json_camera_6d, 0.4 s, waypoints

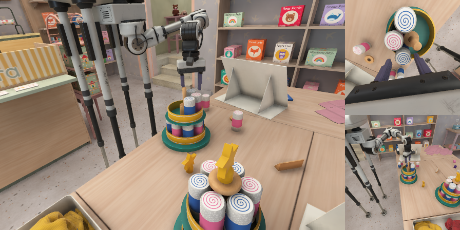R 82 -118 789, 7 87 48, -99 11 -6, 60. Base. Camera 1274, -6 -87 -49
{"arm": {"position": [0.082, -0.118, 0.789], "rotation": [0.107, 0.474, -0.874, -0.992, 0.112, -0.060], "gripper": 0.060}, "base": [0.000, 0.000, 0.000]}

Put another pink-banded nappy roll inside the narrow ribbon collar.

{"arm": {"position": [0.141, -0.141, 0.774], "rotation": [0.051, 0.479, -0.876, -0.996, 0.086, -0.011], "gripper": 0.060}, "base": [0.000, 0.000, 0.000]}
